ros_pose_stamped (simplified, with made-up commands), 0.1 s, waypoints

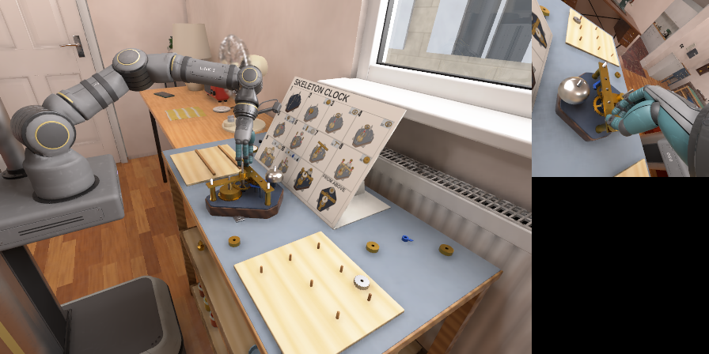R 497 -181 91, 1 0 -100, -68 -74 -1, 7, tips 23 33 102, 20 51 105, 6 54 106. Base. Camera 222 -797 428, 42 76 -50, 88 -48 1
pose: {position: {x: 0.4971, y: -0.1813, z: 0.0913}, orientation: {x: -0.932, y: 0.364, z: -0.007, w: 0.001}}
gripper: {position: 0.0070}
thumb: {thumb_x: 0.0232, thumb_y: 0.0330, thumb_z: 0.1022}
index: {index_x: 0.0196, index_y: 0.0511, index_z: 0.1048}
middle: {middle_x: 0.0056, middle_y: 0.0541, middle_z: 0.1058}
base: {forward: 0.0000, left: 0.0000, turn_left: 0.000}

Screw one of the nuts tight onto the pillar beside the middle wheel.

pose: {position: {x: 0.4954, y: -0.1772, z: 0.0890}, orientation: {x: -0.957, y: 0.291, z: 0.003, w: -0.002}}
gripper: {position: 0.0330}
thumb: {thumb_x: 0.0103, thumb_y: 0.0145, thumb_z: 0.1045}
index: {index_x: 0.0200, index_y: 0.0597, index_z: 0.1053}
middle: {middle_x: 0.0056, middle_y: 0.0610, middle_z: 0.1052}
base: {forward: 0.0001, left: 0.0003, turn_left: 0.000}
